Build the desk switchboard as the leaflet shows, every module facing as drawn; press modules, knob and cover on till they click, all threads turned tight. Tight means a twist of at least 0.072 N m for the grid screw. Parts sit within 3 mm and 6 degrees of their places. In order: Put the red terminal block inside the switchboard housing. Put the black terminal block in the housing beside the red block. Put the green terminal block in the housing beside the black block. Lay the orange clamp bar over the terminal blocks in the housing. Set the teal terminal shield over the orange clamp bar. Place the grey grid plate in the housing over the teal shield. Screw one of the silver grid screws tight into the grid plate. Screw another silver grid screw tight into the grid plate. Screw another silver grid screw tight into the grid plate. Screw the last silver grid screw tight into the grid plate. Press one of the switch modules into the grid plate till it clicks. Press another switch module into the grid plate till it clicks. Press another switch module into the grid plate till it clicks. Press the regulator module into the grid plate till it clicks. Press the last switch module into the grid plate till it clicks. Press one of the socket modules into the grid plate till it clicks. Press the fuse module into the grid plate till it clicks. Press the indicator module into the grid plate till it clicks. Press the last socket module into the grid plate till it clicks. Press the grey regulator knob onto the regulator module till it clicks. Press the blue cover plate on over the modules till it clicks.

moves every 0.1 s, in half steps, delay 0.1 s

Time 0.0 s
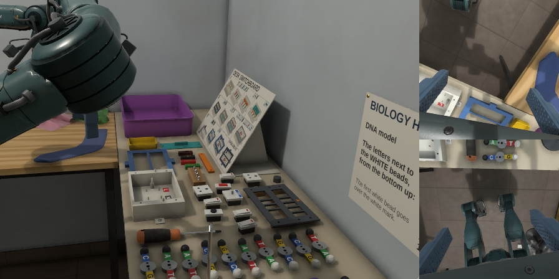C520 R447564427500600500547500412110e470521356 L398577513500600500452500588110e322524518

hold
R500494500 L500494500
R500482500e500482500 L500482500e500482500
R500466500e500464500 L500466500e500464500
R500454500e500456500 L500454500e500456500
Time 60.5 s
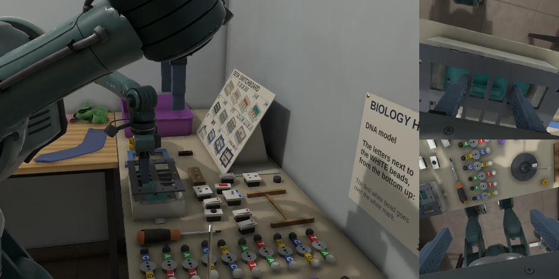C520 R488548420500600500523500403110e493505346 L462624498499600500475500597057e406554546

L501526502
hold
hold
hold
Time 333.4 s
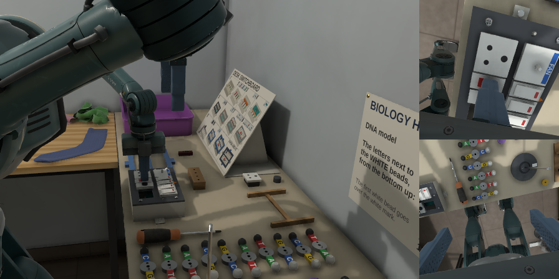C520 R488548420500600500523500403110e493505346 L461627501500600501597500525000e409543546

L500428500
L500436500
L498458501
L501478502
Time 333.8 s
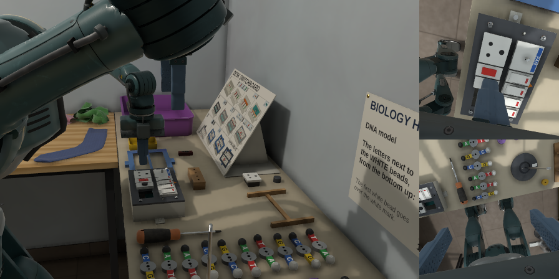C520 R488548420500600500523500403110e493504346 L461614501500600500597500526000e405539547

hold
L500500500
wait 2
B501503498
B501507495
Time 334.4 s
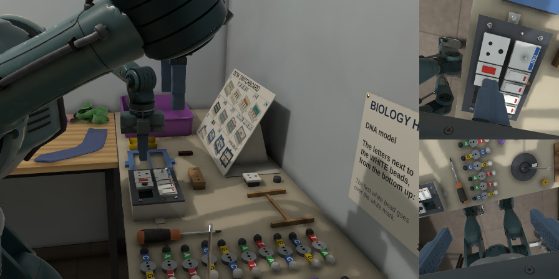C520 R488548420500600500523500403110e493504346 L461612501500600500597500525000e404539547

B501511492
B501515489
B501520485
B502524482
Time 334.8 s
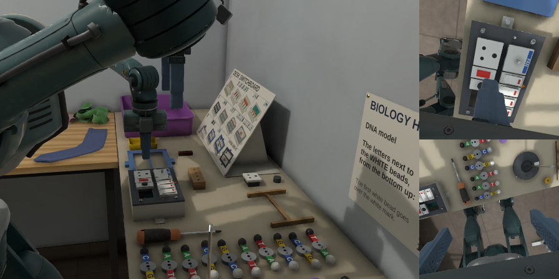C520 R487548423500600500520500402110e491504348 L463612505500600500597500523000e407539551

B502527480
B503530478
B503532476
B503534474
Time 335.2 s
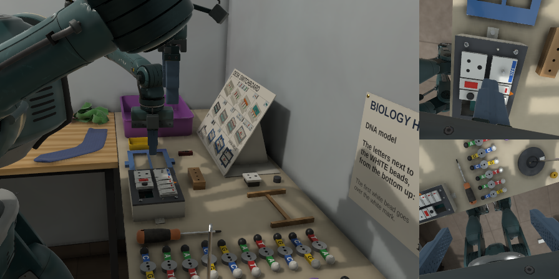C520 R486548429500600500514500401110e485504354 L467612513500600500599500516000e414539562

B503535473
B503536473
B503537472
B503537472
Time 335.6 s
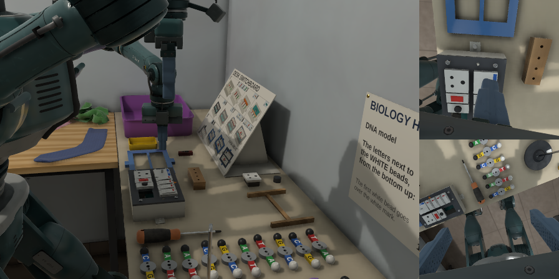C520 R485548438500600500506500400110e478504363 L473612523500600500600500508000e424539576

B503536473
B503534475
B503532476
B503530478
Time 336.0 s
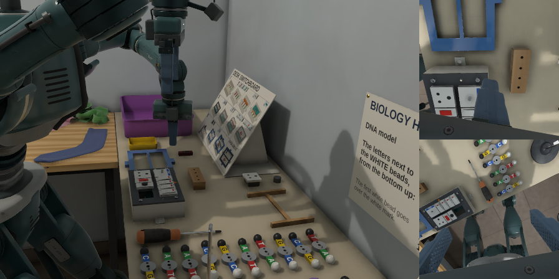C520 R485548446500600500498500400110e471504372 L480612532500600500600500500000e435539589

B502527480
B502523482
B502519485
B501516488
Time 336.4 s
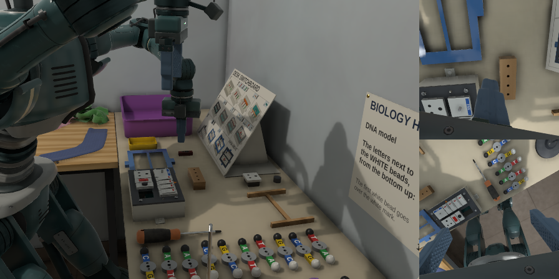C520 R485548453500600500492500400110e467504380 L485612538500600500600500494000e445539599

B501512492
B500507495
hold
hold
